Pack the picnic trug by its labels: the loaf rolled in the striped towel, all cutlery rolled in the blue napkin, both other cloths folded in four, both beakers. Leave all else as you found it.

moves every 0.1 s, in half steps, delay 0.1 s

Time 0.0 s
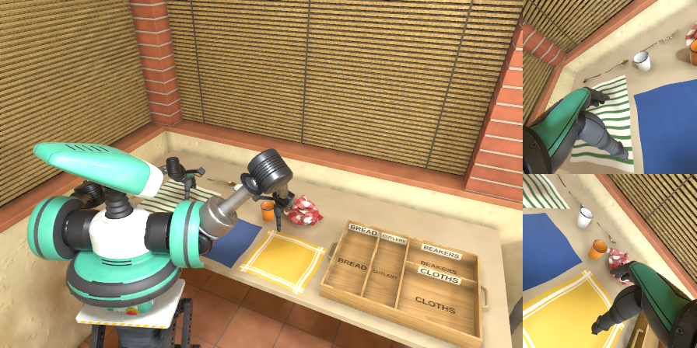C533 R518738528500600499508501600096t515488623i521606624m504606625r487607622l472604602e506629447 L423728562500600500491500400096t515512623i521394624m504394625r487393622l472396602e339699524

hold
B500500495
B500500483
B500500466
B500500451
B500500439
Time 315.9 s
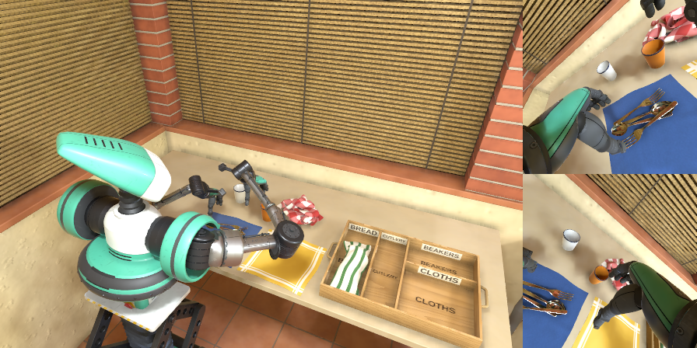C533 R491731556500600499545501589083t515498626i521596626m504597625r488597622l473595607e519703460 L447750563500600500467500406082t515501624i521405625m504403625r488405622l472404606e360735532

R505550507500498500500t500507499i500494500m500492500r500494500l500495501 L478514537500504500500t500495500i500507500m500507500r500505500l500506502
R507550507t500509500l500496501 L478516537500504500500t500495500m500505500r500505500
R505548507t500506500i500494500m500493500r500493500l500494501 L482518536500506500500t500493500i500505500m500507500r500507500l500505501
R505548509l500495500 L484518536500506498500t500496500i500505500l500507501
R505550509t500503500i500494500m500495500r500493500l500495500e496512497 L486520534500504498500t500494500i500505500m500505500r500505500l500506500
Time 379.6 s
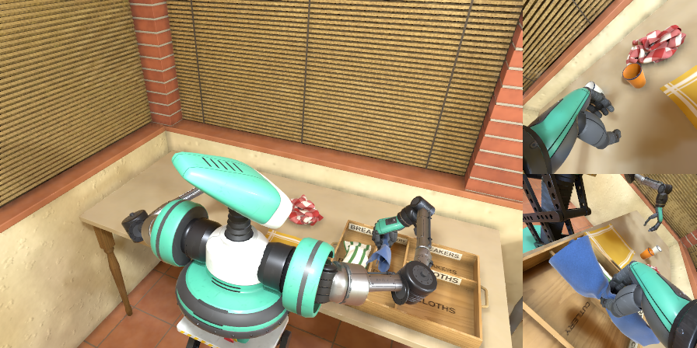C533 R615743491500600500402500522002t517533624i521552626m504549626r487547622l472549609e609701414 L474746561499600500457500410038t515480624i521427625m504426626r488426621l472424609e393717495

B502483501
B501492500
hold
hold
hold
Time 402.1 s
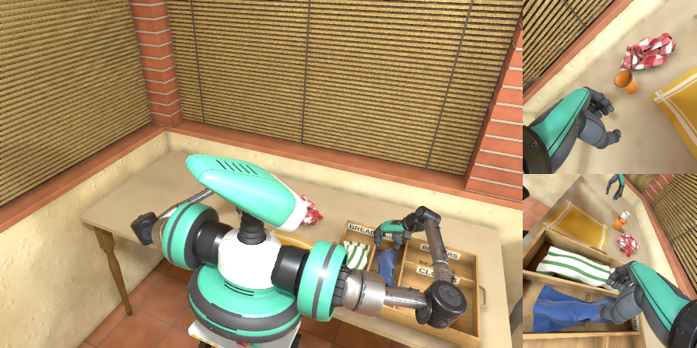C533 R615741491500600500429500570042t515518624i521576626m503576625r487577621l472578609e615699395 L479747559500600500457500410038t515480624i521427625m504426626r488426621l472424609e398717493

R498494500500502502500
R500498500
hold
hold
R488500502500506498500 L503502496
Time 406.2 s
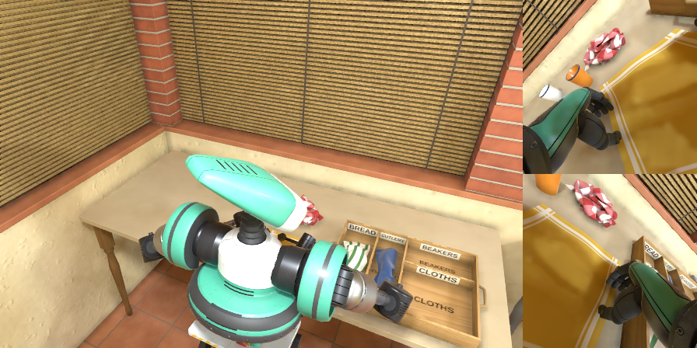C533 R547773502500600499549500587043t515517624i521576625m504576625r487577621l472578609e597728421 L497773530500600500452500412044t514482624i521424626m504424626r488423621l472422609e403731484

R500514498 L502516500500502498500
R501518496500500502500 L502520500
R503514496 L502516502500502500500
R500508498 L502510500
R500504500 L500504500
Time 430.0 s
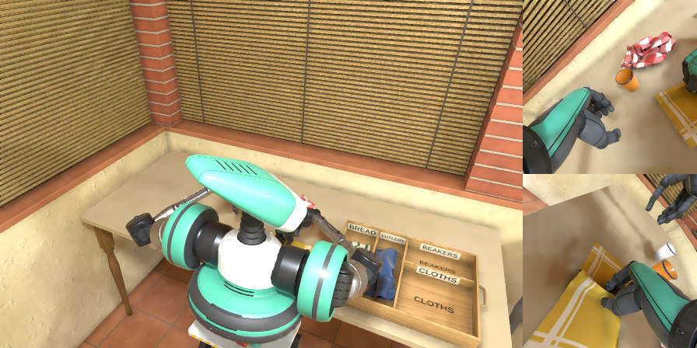C533 R523778533501600500411501545005t515533625i521553626m504554625r487548622l472550609e581721449 L476746558500600501456501410036t515478624i521428626m504428625r487427622l473425609e395716491

R502508498m500494500
Rt501509498i499497499m500499499
Rt501514497i499496499m500499499
hold
R502510498t501513497
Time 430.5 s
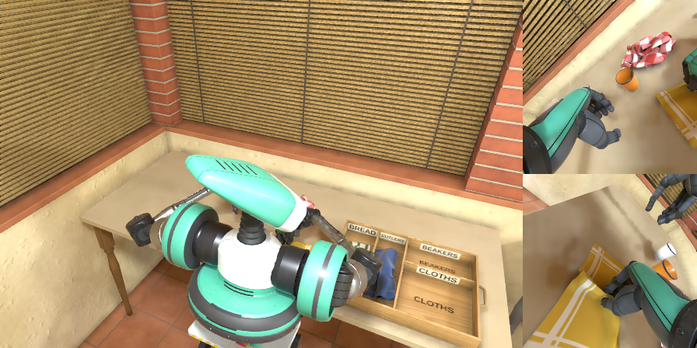C533 R523778532501600500411501545001t515534625i521550626m504551626r487547622l472549609e582721449 L476746558500600501456501410036t515478624i521428626m504428625r487427622l473425609e395716491

hold
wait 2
R500498500
R500494500
R502484500
R500474500
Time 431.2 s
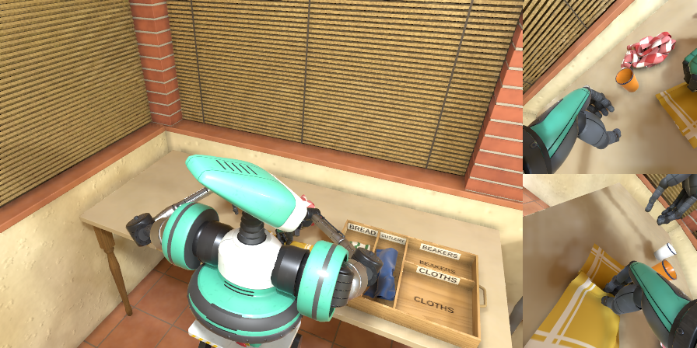C533 R523777532501600499411501545000t515536625i521551626m504551626r487547622l472549609e582721449 L476747558500600501456501410036t515478624i521428626m504428625r487427622l473425609e395716491

R500466500
R498464498502500502500
R500462498
R500462500
R500462500
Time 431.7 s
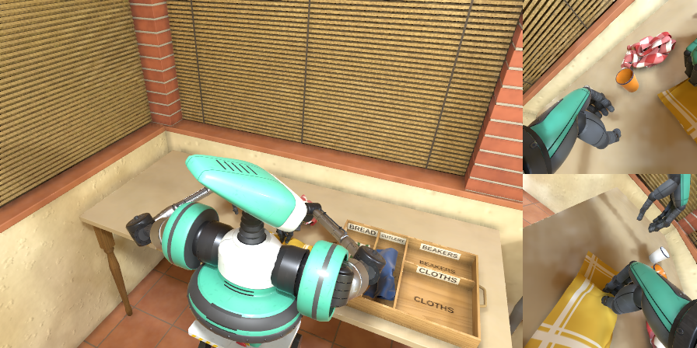C533 R523769532500600500411500545000t515536625i521551626m504551626r487547622l472549609e584719449 L476747558500600501456501410036t515478624i521428626m504428625r487427622l473425609e395716491

R500464498
R501464496
R500462498
R498462498
R498462498
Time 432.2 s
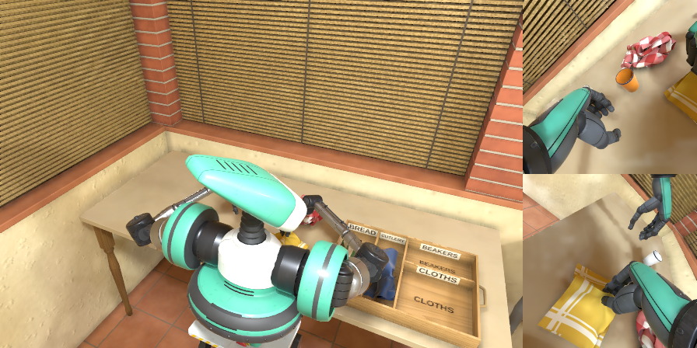C533 R523758532500600500411500545000t515536625i521551626m504551626r487547622l472549609e586715450 L476747558500600501456501410036t515478624i521428626m504428625r487427622l473425609e395716491

R501462496
R501462496
R498464498
R498464498e507480505
R498464498
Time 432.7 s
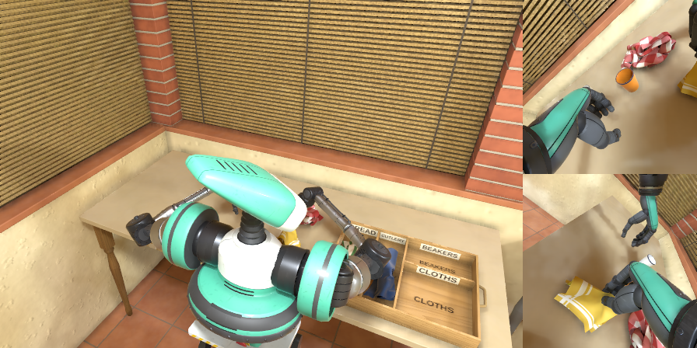C533 R523749531500600500411500545000t515536625i521551626m504551626r487547622l472549609e588711451 L476747558500600501456501410036t515478624i521428626m504428625r487427622l473425609e395716491

R500468498
R500472498
R501476496
R500482498
R500486500
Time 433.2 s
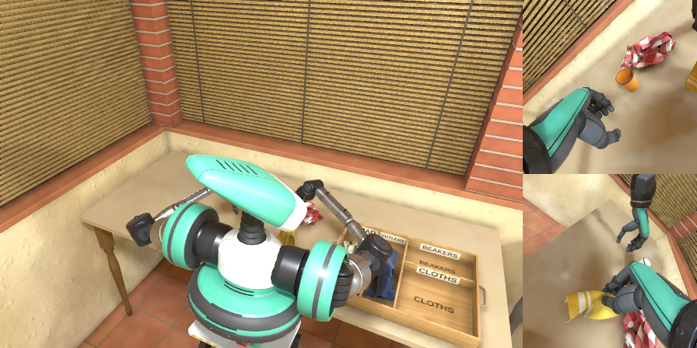C533 R523742531500600500411500545000t515536625i521551626m504551626r487547622l472549609e589709452 L476747558500600501456501410036t515478624i521428626m504428625r487427622l473425609e395716491

hold
hold
hold
R500500498
hold
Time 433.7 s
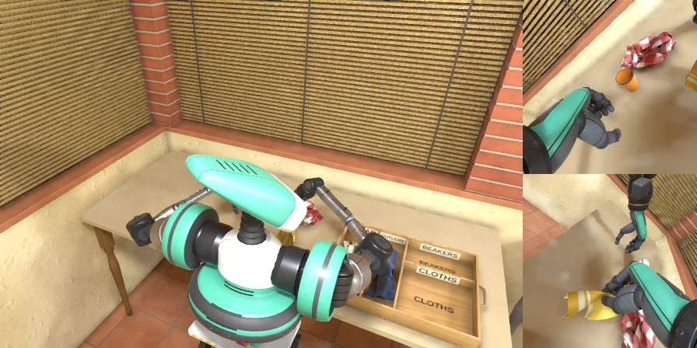C533 R523740531500600500411500546000t515536625i521551626m504551626r487547622l472549609e588708452 L476747558500600501456501410036t515478624i521428626m504428625r487427622l473425609e395716491

hold
hold
hold
hold
hold
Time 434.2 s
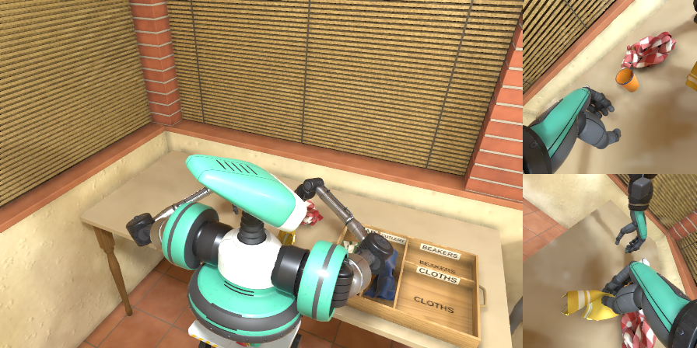C533 R523740531500600500411500545000t515536625i521551626m504551626r487547622l472549609e589708452 L476747558500600501456501410036t515478624i521428626m504428625r487427622l473425609e395716491

hold
hold
hold
hold
hold
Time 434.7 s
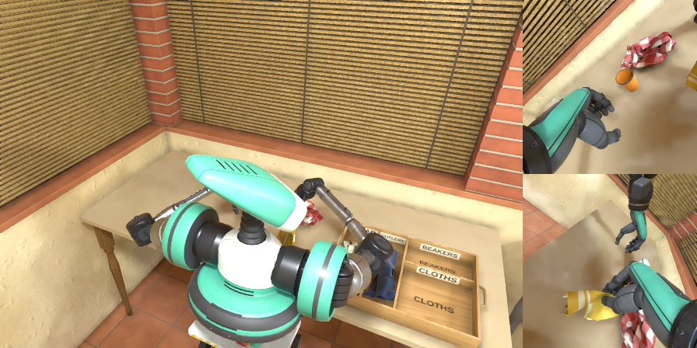C533 R523740531500600500411500546000t515536625i521551626m504551626r487547622l472549609e589708452 L476747558500600501456501410036t515478624i521428626m504428625r487427622l473425609e395716491

hold
hold
hold
hold
hold
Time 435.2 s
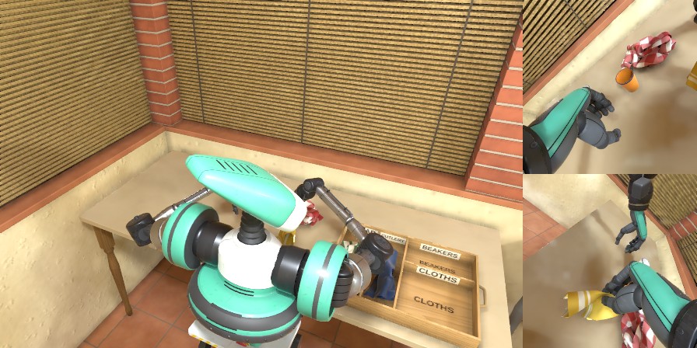C533 R523740531500600500411500546000t515536625i521551626m504551626r487547622l472549609e589708452 L476747558500600501456501410036t515478624i521428626m504428625r487427622l473425609e395716491

hold
hold
R509492493500504500500
R518484487500510500500
R527476480500514500500
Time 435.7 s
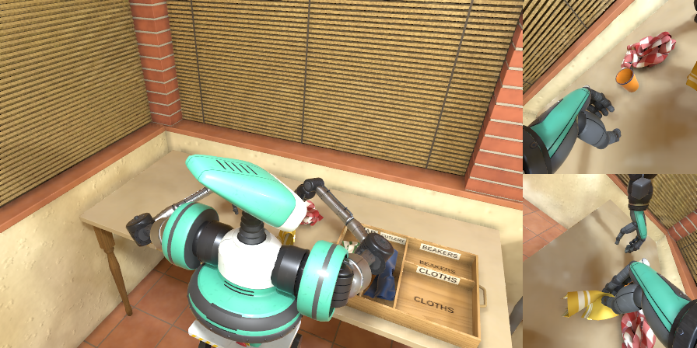C533 R525739530500600500412500547000t515536625i521551626m504551626r487547622l472549609e590708450 L476747558500600501456501410036t515478624i521428626m504428625r487427622l473425609e395716491

R535472473500518500500
R541466468500520500500
R544464466500522500500
R546464465498524500500
R546468463498524500500
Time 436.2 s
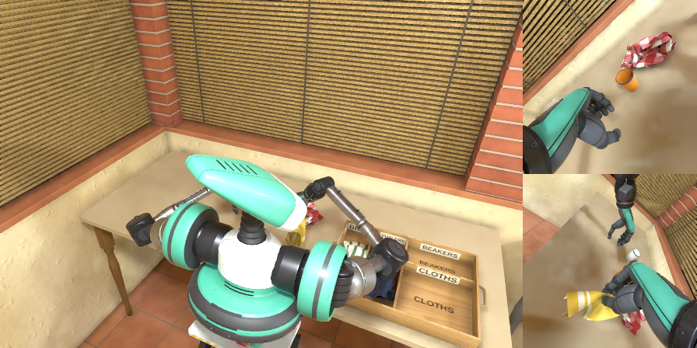C533 R535731523500600501422500562000t515536625i521551626m504551626r487547622l472549609e600706441 L476747558500600501456501410036t515478624i521428626m504428625r487427622l473425609e395716491

R547474461500522500500
R547478461500522500500e537482447
R549484459498522500500e533484444
R549488457498522500500
R550494453500522500500
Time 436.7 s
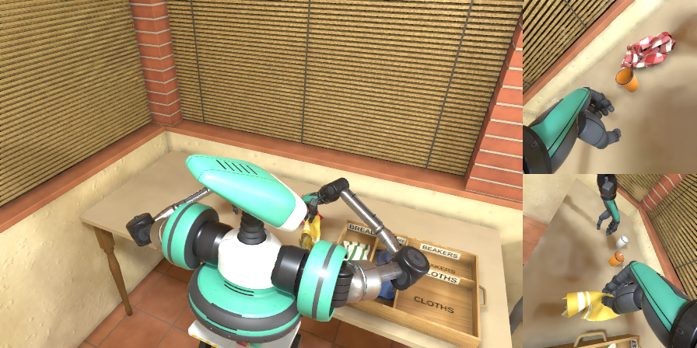C533 R547726512500600500436500577000t515536625i521551626m504551626r487547622l472549609e609702427 L476746558500600501456501410036t515478624i521428626m504428625r487427622l473425609e395715491

R548498453500522500500
R550498453498522500500
R550498453498522500500
R550498453500522500500
R550498451500522500500
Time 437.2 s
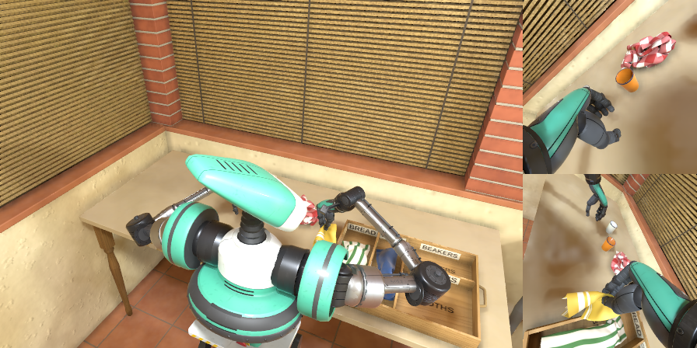C533 R559725502500600500452500588000t514536625i521551626m504551626r487547622l472549609e614700412 L476747558500600501456501410036t515478624i521428626m504428625r487427622l473425609e395715491

R550498451498522500500
R550498453498520500500
R550498453500520500500
R550498453500522500500
R550498453498522500500
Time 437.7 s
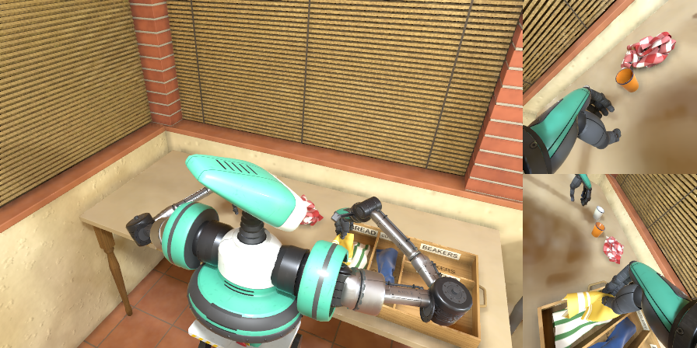C533 R574725488500600500472500596000t514536625i521551626m504551626r487547622l472549609e616690387 L476747558500600501456501410036t515478624i521428626m504428625r487427622l473425609e395715491

R550498453498522500500
R550498453500522500500
R550498453500522500500
R550498453500522500500
R550498453500522500500e464454436
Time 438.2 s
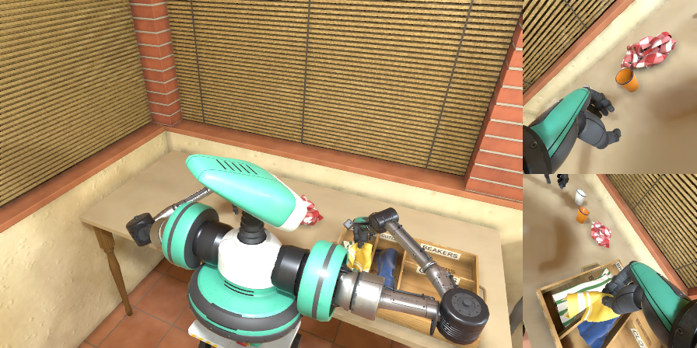C533 R586724477500600500490500599000t514536625i521551626m504551626r487547622l472549609e611679371 L476747558500600501456501410036t515478624i521428626m504428625r487427622l473425609e395715491

R552498454498520500500
R552500454498518500500
R552500456500518500500
R552500456500516500500
R554500456500516500500
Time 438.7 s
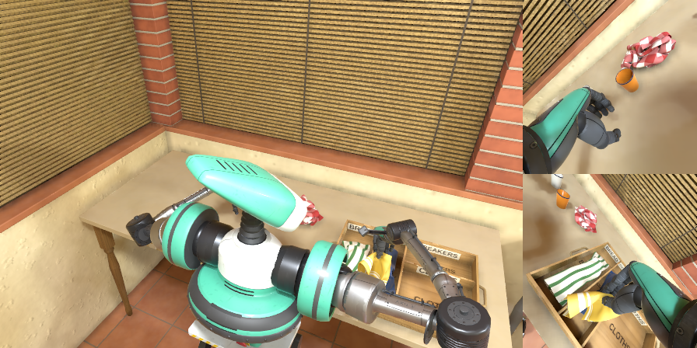C533 R599724465500600500508500600000t514536625i521551626m504551626r487547622l472549609e601668357 L476747558500600501456501410036t515478624i521428626m504428625r487427622l473425609e395716491

R554502454500516500500
R554502456500516500500
R554500456498516500500
R554500456498516500500
R552500456500516500500
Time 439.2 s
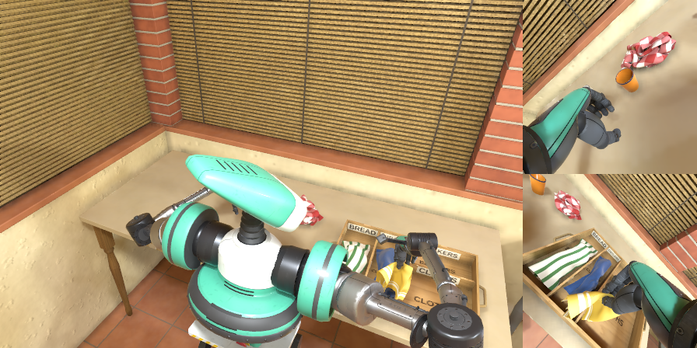C533 R613725454500600500522500598000t514536625i521551626m504551626r487547622l472549609e592662348 L476747558500600501456501410036t515478624i521428626m504428625r487427622l473425609e395716491

R552500456500516500500
R552502456500516500500
R551502457500514498500
R547500461500514498500
R540500468498512500500
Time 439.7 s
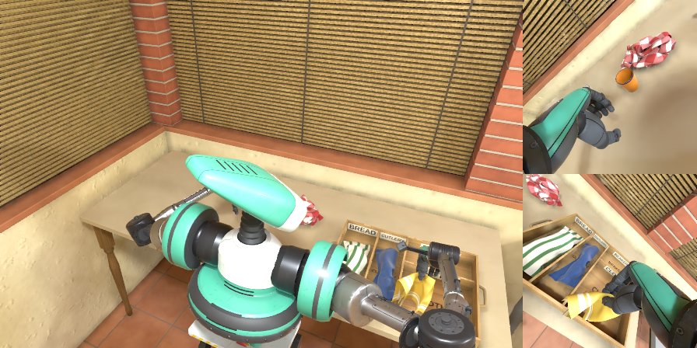C533 R627725442500600500536500593000t514536625i521551626m504551626r487547622l472549609e586660344 L476747558500600501456501410036t515478624i521428626m504428625r487427622l473425609e395716491

R533500473498510500500
R524500479500508500500
R519500485500506500500m501497498
R509500491
hold
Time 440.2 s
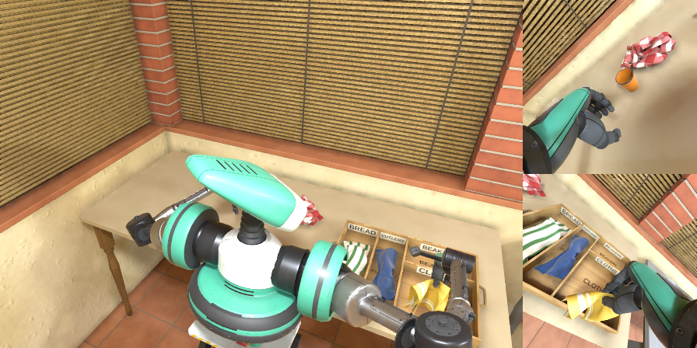C533 R635725436500600500544500590000t514536625i521551626m504551626r487547622l472549609e584660343 L476747558500600501456501410036t515478624i521428626m504428625r487427622l473425609e395716491

hold
hold
hold
hold
hold
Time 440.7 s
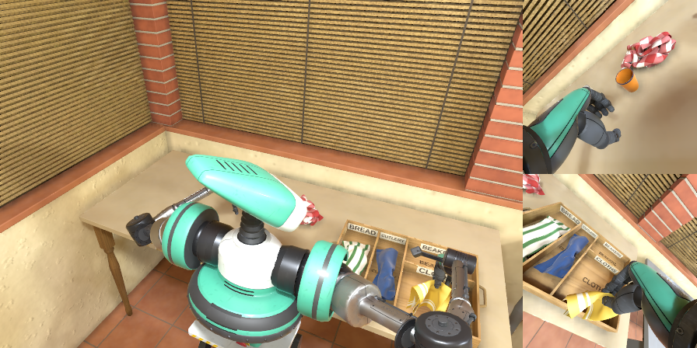C533 R635725435500600500544500590000t514536625i521551626m504551626r487547622l472549609e583660343 L476747558500600501456501410036t515478624i521428626m504428625r487427622l473425609e395716491

hold
hold
hold
hold
hold
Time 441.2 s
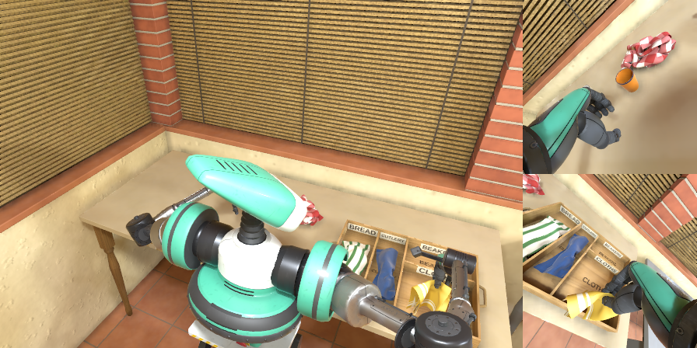C533 R635725435500600500544500590000t514536625i521551626m504551626r487547622l472549609e583660343 L476747558500600501456501410036t515478624i521428626m504428625r487427622l473425609e395716491

hold
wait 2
R499500492
R501502484498500502500
R500506476
R498508471495500503500
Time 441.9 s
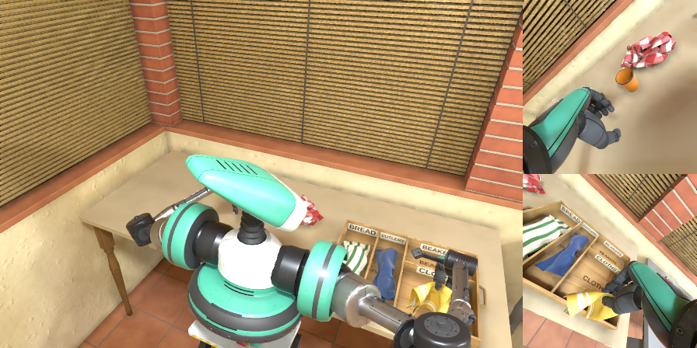C533 R636726433499600499544501590000t514536625i521551626m504551626r487547622l472549609e583660342 L476747558500600501456501410036t515478624i521428626m504428625r487427622l473425609e395716491

R499508465493500503500
R500510464493500503500
R498512461493502503500
R498512461493500503500
R498510459493500503500
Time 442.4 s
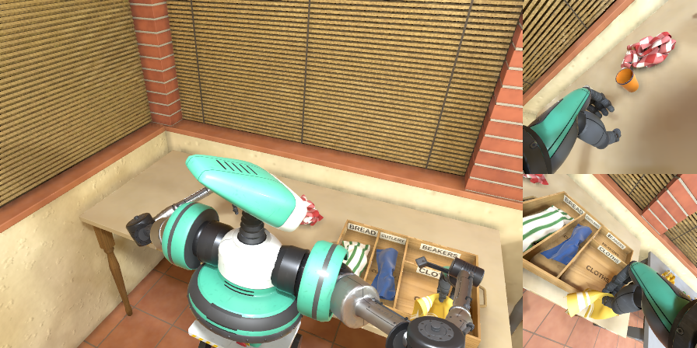C533 R635729424497600494544507589000t514536625i521551626m504551626r487547622l472549609e578659340 L476747558500600501456501410036t515478624i521428626m504428625r487427622l473425609e395716491

R500510462493500503500
R499512465493500505500
R500514472493500505500
R504520488493500503500
R508526503494500501500
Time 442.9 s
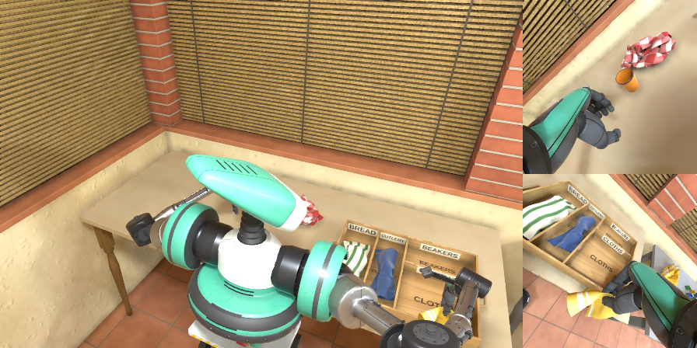C533 R635733415493599487544514589000t514536625i521551626m504551626r487547622l472549609e576659338 L476747558500600501456501410036t515478624i521428626m504428625r487427622l473425609e395716491

R511526518493500503500
R514524527
R517518533496500501500
R517514533496500501500
R517510535
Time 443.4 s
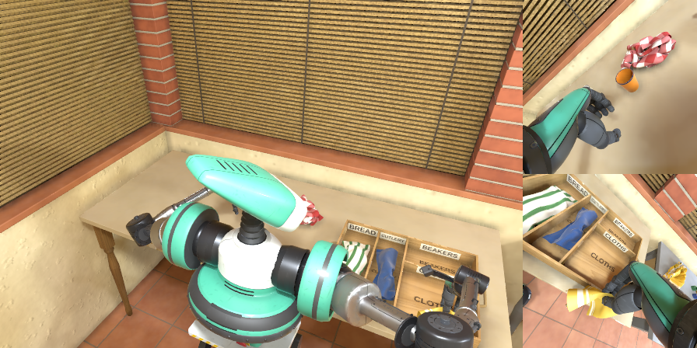C533 R639738421491598483543519588000t514536625i521551626m504551626r487547622l472549609e586660344 L476747558500600501456501410036t515478624i521428626m504428625r487427622l473425609e395716491

R518510537498500502500
R518510537498500502500
R518510537496500501500
R518508537
R518510537498500500500
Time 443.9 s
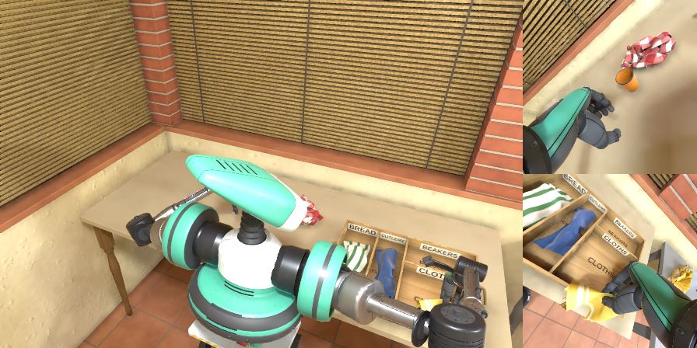C533 R643741431490597480543523588000t514536625i521551626m504551626r487547622l472549609e596664351 L476747558500600501456501410036t515478624i521428626m504428625r487427622l473425609e395716491

R517512535498500502500
R515516533496500501500
R517518533496500501500
R515520531496500501500
R515522531496500501500
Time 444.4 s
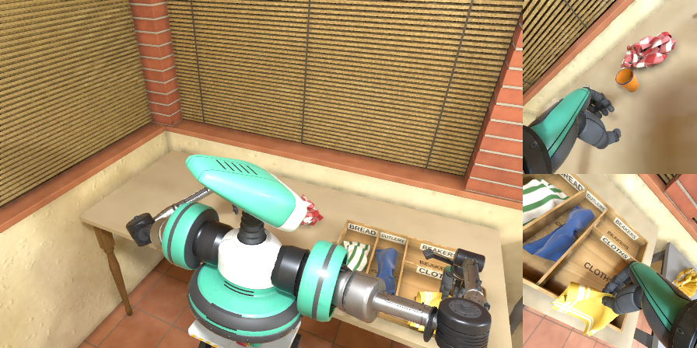C533 R648746440488597477542526587000t514536625i521551626m504551626r487547622l472549609e604670359 L476747558500600501456501410036t515478624i521428626m504428625r487427622l473425609e395716491

R515526531494500501500
R515526531496500501500
R514524528495500503500
R514522528495500503500
R514522527496500501500
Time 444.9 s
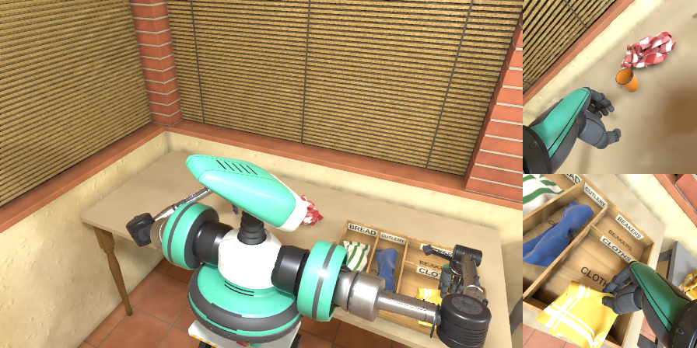C533 R651752447486595472541531585000t514536625i521551626m504551626r487547622l472549609e610678368 L476747558500600501456501410036t515478624i521428626m504428625r487427622l473425609e395716491

R511520522496500499500
R509516518496500499500
R506510515
R504506511
R503504507500500500500
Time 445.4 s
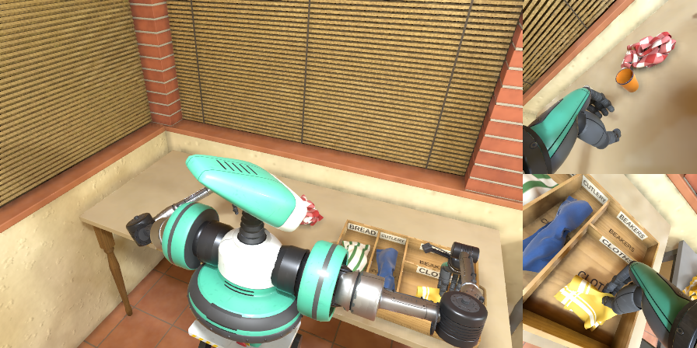C533 R654756452485594469541534585000t514536625i521551626m504551626r487547622l472549609e612683374 L476747558500600501456501410036t515478624i521428626m504428625r487427622l473425609e395716491

hold
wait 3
R502502502
R503506507
R504512511500500502500
R504514513498500502500
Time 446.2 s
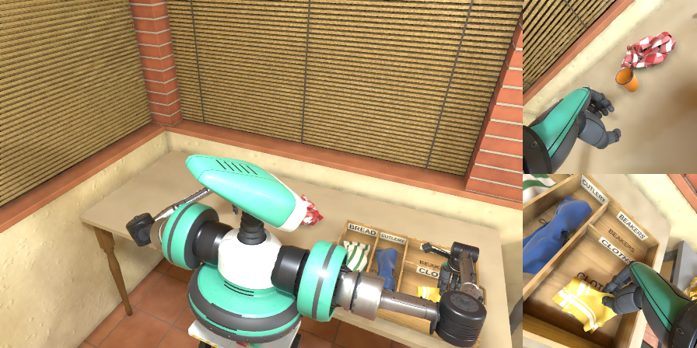C533 R654757453485594469541534584000t514536625i521551626m504551626r487547622l472549609e613685375 L476747558500600501456501410036t515478624i521428626m504428625r487427622l473425609e395716491

R506516515
R507518517498500500500
R507520517
R507520519498500502500
R507518519
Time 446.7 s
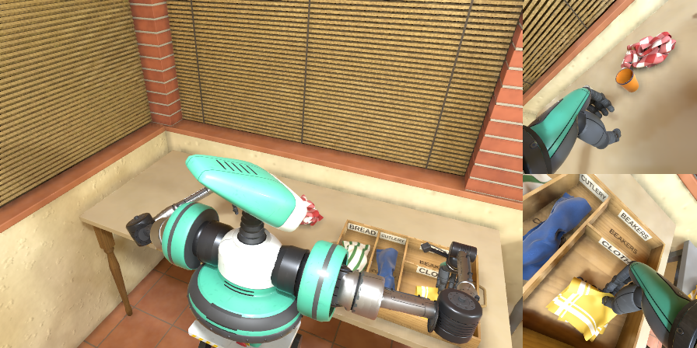C533 R656762457484593468541536584000t514536625i521551626m504551626r487547622l472549609e614690381 L476747558500600501456501410036t515478624i521428626m504428625r487427622l473425609e395716491

R507518517
R507520517
R507520517498500500500
R507518517
R507518517
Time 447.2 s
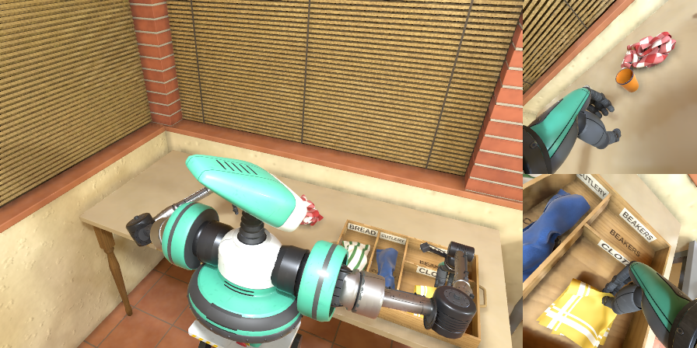C533 R658767462483593466541538583000t514536625i521551626m504551626r487547622l472549609e615695388 L476747558500600501456501410036t515478624i521428626m504428625r487427622l473425609e395716491

R507518517
R506516515
R506514513
R504512511
R505508509
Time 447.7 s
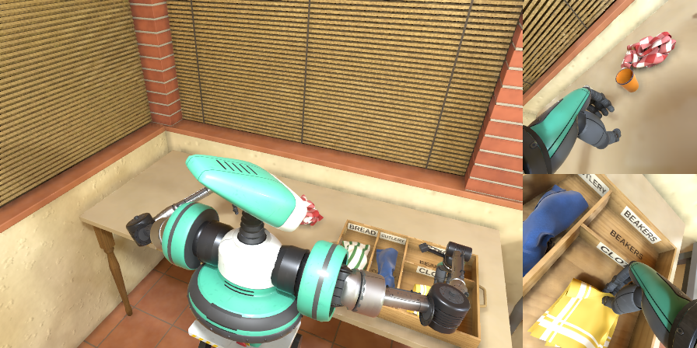C533 R660772466483593466541538583000t514536625i521551626m504551626r487547622l472549609e615698393 L476747558500600501456501410036t515478624i521428626m504428625r487427622l473425609e395716491

R503506507
hold
hold
hold
R498500500502500500500t502510497i499494498r500501500l500501500
R500500500504500499500t501507498i500498499m500500499r500504500l500504500
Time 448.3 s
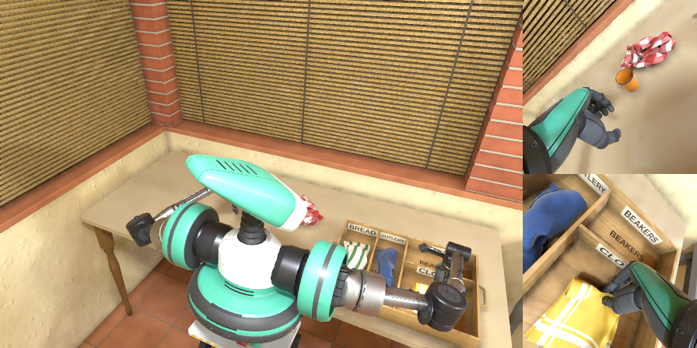C533 R660773467484593466541537583000t514536625i521551626m504551626r487547622l472549609e615699394 L476747558500600501456501410036t515478624i521428626m504428625r487427622l473425609e395716491

R500498500507500497500t501501499i500506500m500506500r500510500l500510500
R500498500509500495500t501503499i500507501m500503500r500507500l499506500
R498498500509500495500t501498499i500512499m500508500r501508500l500508500
R500500500509500495500t501501500i500509499m500502500r500502500l501502500
R500500500507500497500t501495500i500512499m500506500r500507500l501507500
